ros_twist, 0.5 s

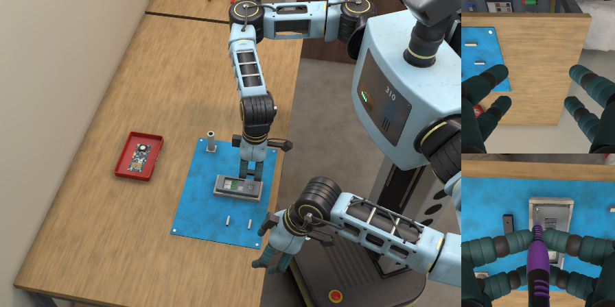R 412 -39 77, 2 1 -100, 45 89 1, 3, tips 18 -10 107, 19 9 107, -19 5 109, -19 -5 109. L 479 233 177, 31 -17 -94, 49 87 0, 58, tips 19 37 131, 19 -36 131, -19 -37 131, -19 36 131. Base. Camera 707 680 1135, -19 -59 -79, -95 31 0

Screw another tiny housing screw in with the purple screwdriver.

right_twist: {linear: {x: -0.001, y: 0.001, z: -0.008}, angular: {x: 0.00, y: 0.00, z: 0.00}}
right_gripper: {position: 0.000}
right_thumb: {thumb_x: 0.000, thumb_y: 0.000, thumb_z: 0.000}
right_index: {index_x: 0.000, index_y: 0.000, index_z: 0.000}
right_middle: {middle_x: 0.000, middle_y: 0.000, middle_z: 0.000}
right_ring: {ring_x: 0.000, ring_y: 0.000, ring_z: 0.000}
left_twist: {linear: {x: 0.000, y: 0.000, z: 0.000}, angular: {x: 0.00, y: 0.00, z: 0.00}}
left_gripper: {position: 0.058}
left_thumb: {thumb_x: 0.000, thumb_y: 0.000, thumb_z: 0.000}
left_index: {index_x: 0.000, index_y: 0.000, index_z: 0.000}
left_middle: {middle_x: 0.000, middle_y: 0.000, middle_z: 0.000}
left_ring: {ring_x: 0.000, ring_y: 0.000, ring_z: 0.000}
cmd_vel: {linear: {x: 0.000, y: 0.000}, angular: {z: 0.000}}
